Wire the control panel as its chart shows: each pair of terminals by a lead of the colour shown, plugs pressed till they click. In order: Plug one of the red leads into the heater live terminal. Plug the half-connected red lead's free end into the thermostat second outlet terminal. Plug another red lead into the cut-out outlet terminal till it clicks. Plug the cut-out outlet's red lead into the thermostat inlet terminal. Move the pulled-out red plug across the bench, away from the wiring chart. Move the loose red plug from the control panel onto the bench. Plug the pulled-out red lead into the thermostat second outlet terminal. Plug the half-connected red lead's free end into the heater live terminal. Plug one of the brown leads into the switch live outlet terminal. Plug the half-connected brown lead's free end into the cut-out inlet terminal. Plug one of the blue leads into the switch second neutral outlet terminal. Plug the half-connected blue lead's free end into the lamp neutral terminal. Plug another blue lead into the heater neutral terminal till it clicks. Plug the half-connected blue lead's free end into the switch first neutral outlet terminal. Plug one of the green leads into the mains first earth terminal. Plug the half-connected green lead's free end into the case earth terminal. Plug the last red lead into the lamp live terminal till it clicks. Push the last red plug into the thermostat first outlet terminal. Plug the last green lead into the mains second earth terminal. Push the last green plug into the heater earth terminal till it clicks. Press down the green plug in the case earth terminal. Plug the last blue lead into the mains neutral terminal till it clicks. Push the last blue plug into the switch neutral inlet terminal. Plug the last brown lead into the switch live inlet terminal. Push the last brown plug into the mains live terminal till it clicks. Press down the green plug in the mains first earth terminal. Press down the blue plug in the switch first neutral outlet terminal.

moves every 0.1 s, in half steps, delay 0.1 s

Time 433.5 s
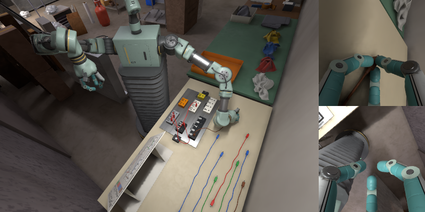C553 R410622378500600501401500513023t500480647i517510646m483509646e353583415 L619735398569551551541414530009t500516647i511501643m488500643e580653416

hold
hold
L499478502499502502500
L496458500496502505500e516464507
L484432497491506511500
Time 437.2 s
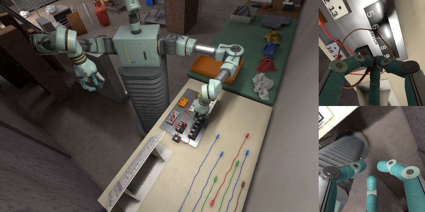C553 R410623378500600501401500513023t500480647i517510646m483509646e353583415 L539696373485599508586517452009t500516647i511501643m488500643e590629426

L442500483511548518500
L446504484512548517500
L447506485511548514500
L449508486512548512500
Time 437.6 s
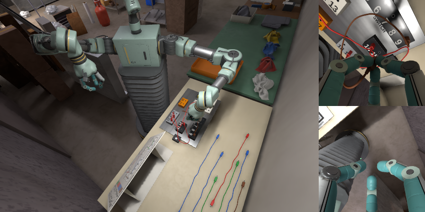C553 R410622378500600501401500513023t500480647i517510646m483509646e353582415 L529696370478595521567530432009t500516647i511501643m488500643e583629414

L453510488513548510500
L455512488513550510500
L459516488512550508500
L463520490513550506500
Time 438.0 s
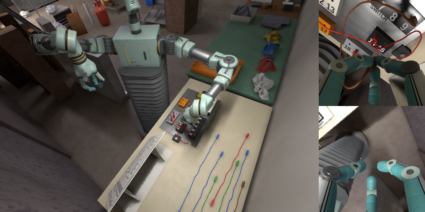C553 R410622378500600501401500513023t500480647i517510646m483509646e353582415 L522699368480592533544538419009t500516647i511501643m488500643e575630404

L468524492513550506500
L474528495514550504500
L480530495512550503500
L486534498510550502500
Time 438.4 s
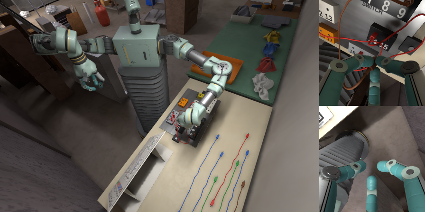C553 R410622378500600501401500513023t500480647i517510646m483509646e353582415 L518702366487589543523545414009t500516647i511501643m488500643e568631397

L489538500511548500500
L493550501509544500500
L495558502507536499500
L498558504
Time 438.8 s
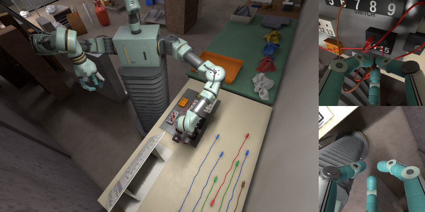C553 R410622378500600501401500513023t500480647i517510646m483509646e353582415 L517711366500586550498550414009t500516647i511501643m488500643e557634389

L499548502502512501500
L500530504
hold
hold
